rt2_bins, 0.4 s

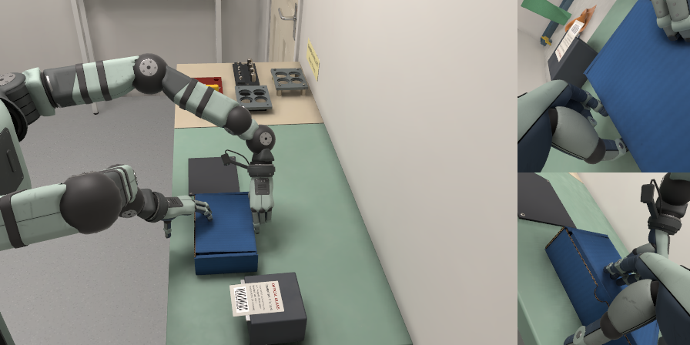R 444 138 61, 17 17 -97, 82 52 23, 81, tips 12 -11 103, 18 89 104, 3 92 105, -10 90 102. L 608 160 50, 0 0 -100, -10 99 0, 22, tips 13 -15 104, 12 -63 105, 6 -36 62, -8 -34 55. Base. Camera 603 -710 878, 1 79 -61, 100 2 3

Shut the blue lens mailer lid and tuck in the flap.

0 128 128 123 128 128 128 0 128 128 128 128 128 128 128 127 128 128 128 128 128 128 128 128 128 128 184 128 128 128 128 128 128 128 128 128 128 128 128 128 128 128
